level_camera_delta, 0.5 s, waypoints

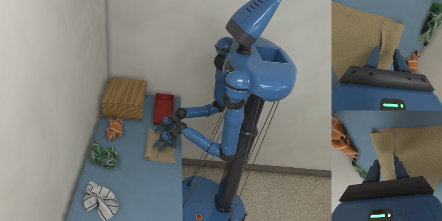R 70 1349 1588, -60 80 1, 80 60 -2, 40. L 65 1350 1438, -60 80 2, -80 -60 2, 40. Base. Camera 2245, 5 59 81, 100 -9 0

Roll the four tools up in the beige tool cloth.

R484478500500500469510 L483478500499500468510 B500500500
